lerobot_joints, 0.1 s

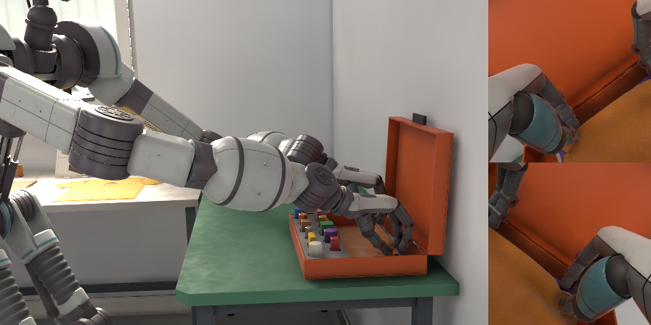R joints 96 11 -96 60 31 -19 54, 951 164 43, 33 23 -91, 74 53 40, 12, tips 22 42 154, 30 74 155, 6 75 155. L joints 58 39 -37 91 6 -59 55, 881 330 53, 33 8 -94, -91 -25 -34, 0, tips 20 -52 152, 29 -67 154, 6 -64 153. Torso joints 468. Camera 1138 -1027 461, -41 89 -18, 91 42 -4
{"right_j1.pos": 95.6, "right_j2.pos": 11.4, "right_j3.pos": -95.7, "right_j4.pos": 60.0, "right_j5.pos": 30.7, "right_j6.pos": -19.0, "right_j7.pos": 53.6, "right_grip.pos": 10, "right_thumb_x.pos": 21.7, "right_thumb_y.pos": 42.4, "right_thumb_z.pos": 153.7, "right_index_x.pos": 30.1, "right_index_y.pos": 73.9, "right_index_z.pos": 154.9, "right_middle_x.pos": 5.7, "right_middle_y.pos": 74.8, "right_middle_z.pos": 154.6, "left_j1.pos": 57.7, "left_j2.pos": 38.9, "left_j3.pos": -37.2, "left_j4.pos": 91.3, "left_j5.pos": 6.0, "left_j6.pos": -58.7, "left_j7.pos": 54.5, "left_grip.pos": 0, "left_thumb_x.pos": 20.2, "left_thumb_y.pos": -52.2, "left_thumb_z.pos": 151.9, "left_index_x.pos": 29.3, "left_index_y.pos": -66.8, "left_index_z.pos": 154.2, "left_middle_x.pos": 6.1, "left_middle_y.pos": -63.8, "left_middle_z.pos": 152.9, "t1.pos": 468.2}

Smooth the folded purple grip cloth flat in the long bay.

{"right_j1.pos": 97.4, "right_j2.pos": 10.7, "right_j3.pos": -98.6, "right_j4.pos": 59.1, "right_j5.pos": 35.4, "right_j6.pos": -19.0, "right_j7.pos": 52.2, "right_grip.pos": 1, "right_thumb_x.pos": 21.7, "right_thumb_y.pos": 48.4, "right_thumb_z.pos": 153.7, "right_index_x.pos": 30.1, "right_index_y.pos": 67.9, "right_index_z.pos": 154.9, "right_middle_x.pos": 5.7, "right_middle_y.pos": 69.8, "right_middle_z.pos": 154.6, "left_j1.pos": 57.7, "left_j2.pos": 38.9, "left_j3.pos": -37.2, "left_j4.pos": 91.4, "left_j5.pos": 6.0, "left_j6.pos": -58.7, "left_j7.pos": 54.5, "left_grip.pos": 0, "left_thumb_x.pos": 22.7, "left_thumb_y.pos": -58.3, "left_thumb_z.pos": 149.6, "left_index_x.pos": 29.4, "left_index_y.pos": -60.3, "left_index_z.pos": 152.2, "left_middle_x.pos": 6.2, "left_middle_y.pos": -62.4, "left_middle_z.pos": 152.3, "t1.pos": 468.2}
